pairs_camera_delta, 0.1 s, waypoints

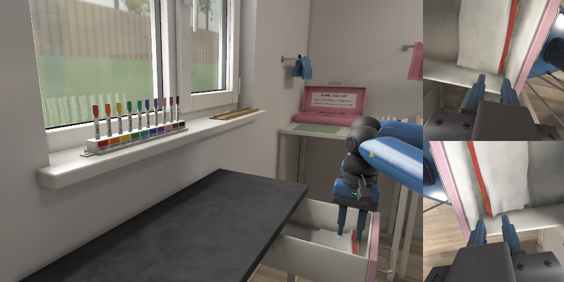R 424 184 877, -3 97 24, -88 -14 45, 30. L 338 220 722, -3 97 24, 88 14 -45, 30. Base. Camera 1163, 0 -97 -23

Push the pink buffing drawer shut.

R: position x=+4 y=-43 z=-14 rotation rx=-0.1 ry=-0.6 rz=-1.0 | L: position x=-2 y=-43 z=-12 rotation rx=+0.1 ry=-0.7 rz=-0.8 | base forward=+0 left=-1 turn_left=+0.0
